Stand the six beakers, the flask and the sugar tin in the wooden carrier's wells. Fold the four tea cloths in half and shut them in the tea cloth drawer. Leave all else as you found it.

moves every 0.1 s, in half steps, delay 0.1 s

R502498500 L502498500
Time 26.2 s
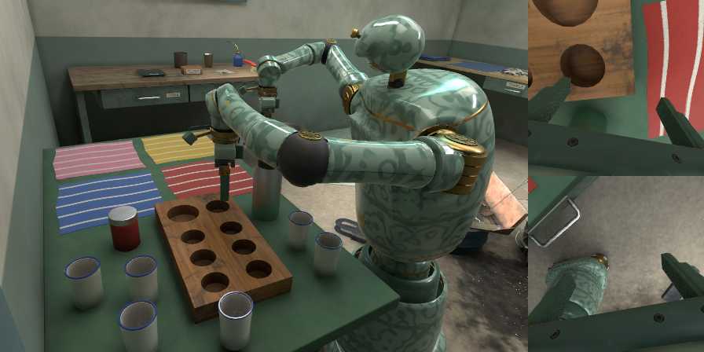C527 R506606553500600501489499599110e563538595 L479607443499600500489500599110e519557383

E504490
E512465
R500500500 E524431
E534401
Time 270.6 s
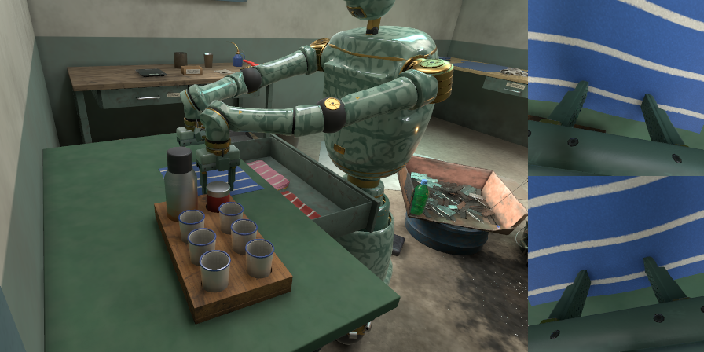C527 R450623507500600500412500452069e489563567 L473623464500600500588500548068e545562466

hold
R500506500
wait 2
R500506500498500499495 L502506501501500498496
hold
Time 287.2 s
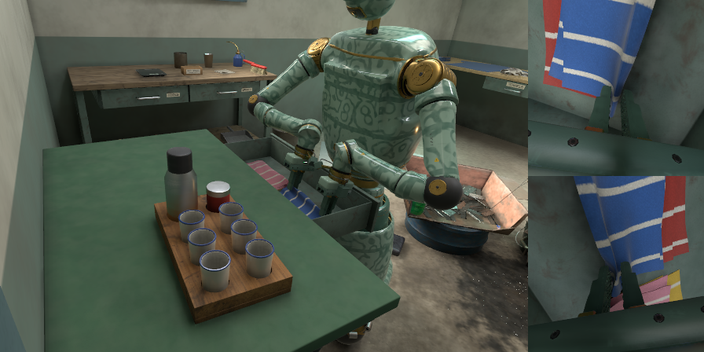C527 R533652526479597488416476452014e499592588 L557652484479597488585524547014e615598436

R516504509505500491500 L516502509505500491500
R517502507505500491500 L516502509505500491500
R517500507505500491500 L516500509505500491500
R515498507505500491500 L514498509505500491500
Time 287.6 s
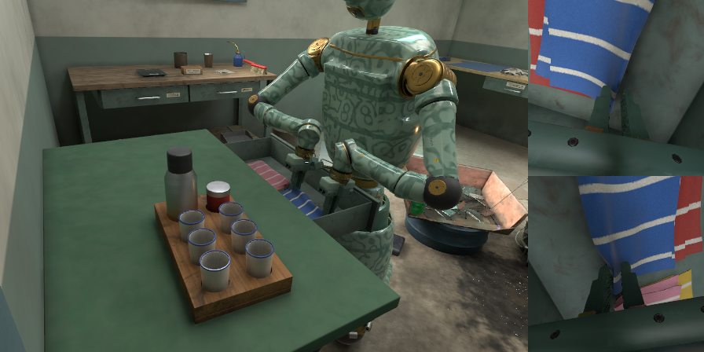C527 R536652528485599492414483451014e499592588 L560652486485599491586517549014e615598436

R513494506505500491500 L513494506505500491500
R507486504502500492500 L509486505504500493500
R503478503502500494500 L505480504502500494500
R501472503504500495500 L502474501502500494500
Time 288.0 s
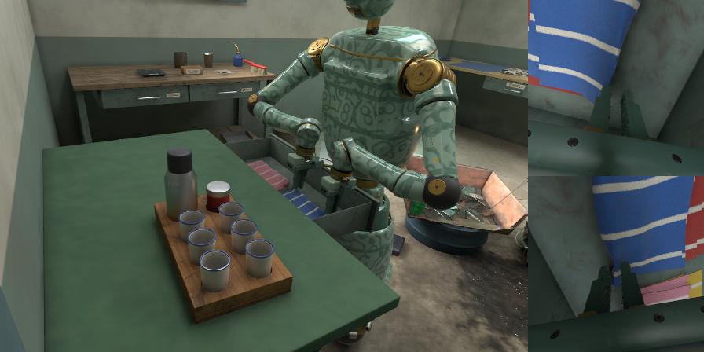C527 R538651529491599495413490451014e499591588 L562651487491599495586510549014e614597436

R500468500504500495500 L498470499504500495500
R497462497504500495500 L495462496504500495500
R493458496504500495500 L493456496502500494500
R489450494504500493500 L491450495502500492500
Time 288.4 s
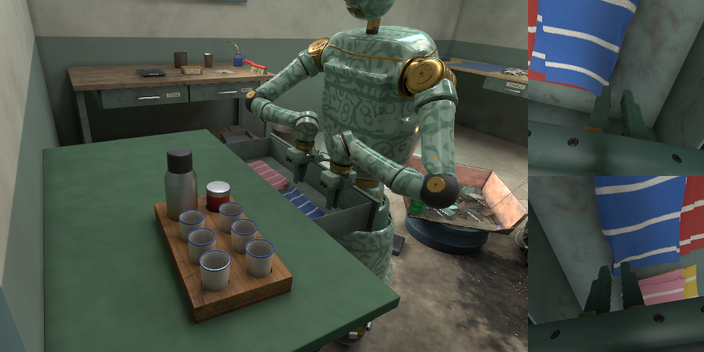C527 R538646529494600497413493451014e496588587 L562646487494600497587507549014e611595434

R489444494504500493500e480466491 L489444494502500492500
R487436494 L488438492502500494500
R487432494501500496500 L486430491501500496500
R485426493 L486426491
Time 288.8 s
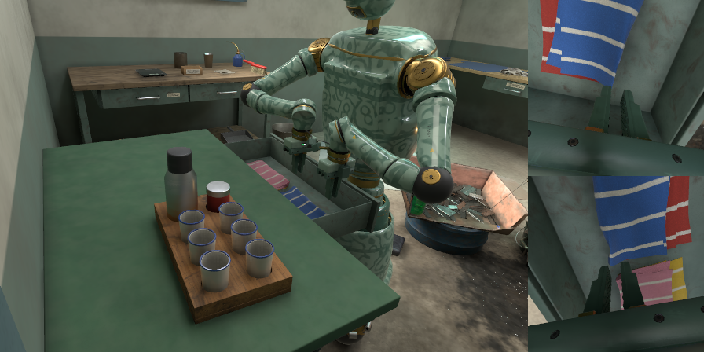C527 R536633528499600500413499451014e492580584 L560633486499600499587502550014e604589430

R486424491 L485424493
R490428493 L487428494
R491438495 L489436494
R492456498e490466493 L493454496
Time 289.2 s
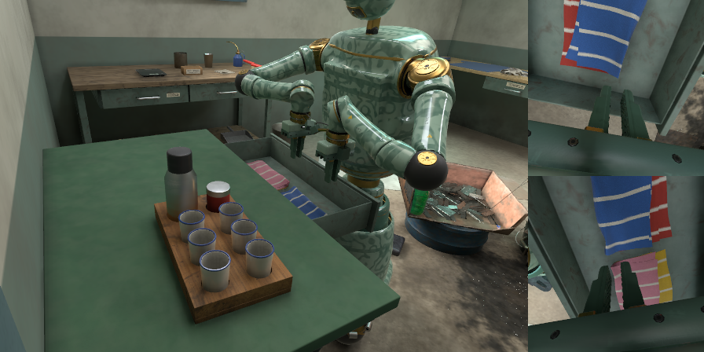C527 R533619526500600500413500451014e486567581 L557619484499600499587501550014e594577425

R494472498e496482494 L494472498
R498486499 L498488499
hold
hold
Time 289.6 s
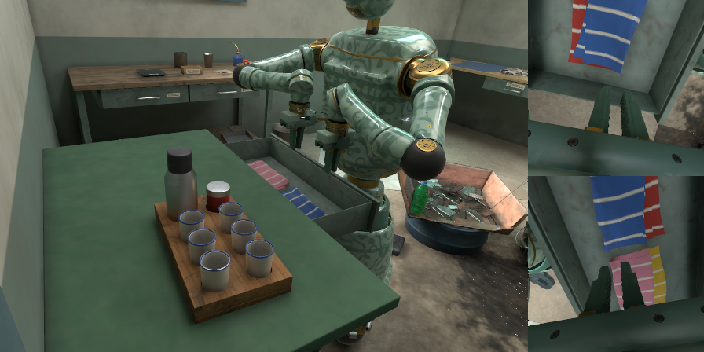C527 R532611525500600500413500451014e485562580 L555611484500600499587501550014e590571423

hold
hold
R500500500
hold
R500500500
hold
R500500500
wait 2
B493501500
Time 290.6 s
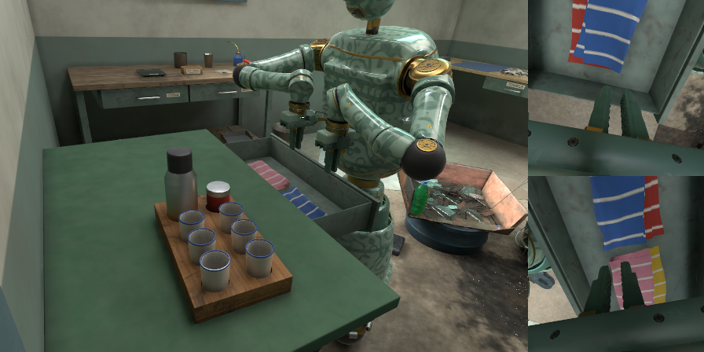C527 R531611525500600500413500451014e485562580 L555611484500600499587501550014e591571423

B482502501
B468504501
B457506501
B447508501
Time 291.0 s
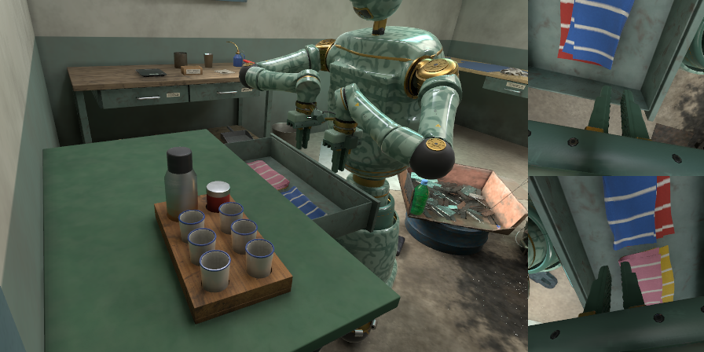C527 R540611528500600500413500451014e491562582 L564611487500600499587500550014e597571425

B440508502
L502498501 B436509502
B434509502
B436509502
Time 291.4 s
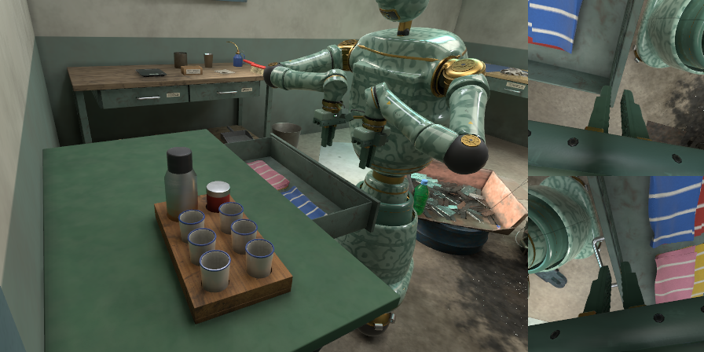C527 R564611537500600500413500451014e513562590 L588611496500600499586501550014e620571434

B441508502
B448507502
B457505501
B469504501
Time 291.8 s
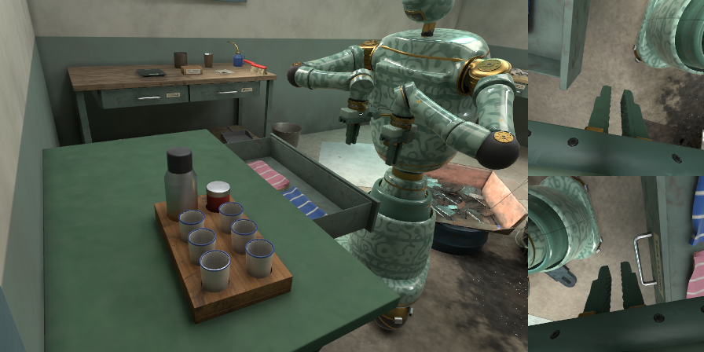C527 R587611546500600500413500450014e537562599 L611611504499600499586501551014e644571443

B483503500
hold
hold
hold
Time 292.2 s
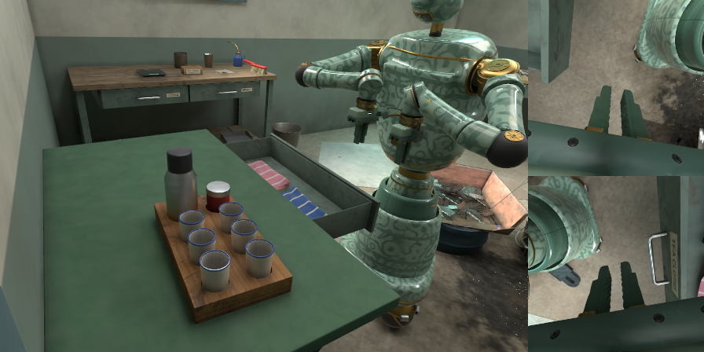C527 R592611548500600500413500450014e545562602 L617611506499600499586501551014e653571446

hold
hold
hold
hold
